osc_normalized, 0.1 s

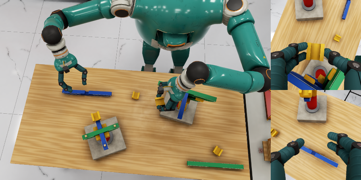R 421 -405 212, 50 29 -81, 50 -87 0, 47, tips 0 -32 145, 12 31 147, -12 31 147. L 479 -48 255, 13 -42 -90, -96 -29 -1, 29, tips 0 23 145, 12 -24 146, -12 -24 146. Base. Camera 797 -114 1168, -36 -4 -93, -8 100 -1

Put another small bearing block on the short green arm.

[0.000, 0.000, 0.000, 0.000, 0.000, 0.000, 0.25, 0.000, 0.000, 0.000, 0.000, 0.000, 0.000, 0.000, 0.000, 0.000, 0.072, -0.131, -0.015, 0.000, -0.001, 0.034, 0.77, 0.000, 0.000, 0.000, 0.000, 0.000, 0.000, 0.000, 0.000, 0.000, 0.000, 0.000, 0.000]
